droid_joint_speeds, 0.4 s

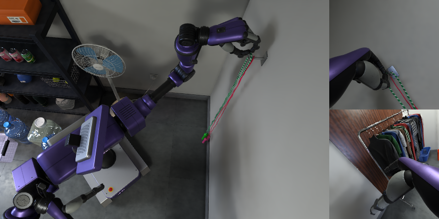R joints 125 33 -40 136 -102 102 -36, 530 -47 1234, 30 84 -46, 94 -35 -3, 168, tips 26 -19 216, 37 182 218, 7 183 219, -22 184 213, -49 181 180. L joints 13 101 86 94 44 -94 17, 430 966 1515, 57 58 -57, -40 -41 -82, 0, tips 31 -68 195, 32 -90 197, 12 -79 110, -18 -75 98, -39 -74 89. Torso joints 151. Camera 701 188 2328, -33 26 -91, 63 78 0

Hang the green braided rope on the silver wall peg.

[0.00, 0.00, 0.00, 0.00, 0.00, 0.00, 0.00, 0.00, 0.000, 0.000, 0.000, 0.000, 0.000, 0.000, 0.000, 0.000, 0.000, 0.000, 0.000, 0.000, 0.000, 0.000, 0.000, 0.00, 0.00, 0.00, 0.00, 0.00, 0.00, 0.00, 0.80, -0.019, 0.124, 0.056, -0.025, -0.133, 0.055, -0.003, 0.005, 0.047, 0.000, 0.013, 0.043, 0.001, 0.010, 0.023, 0.000]
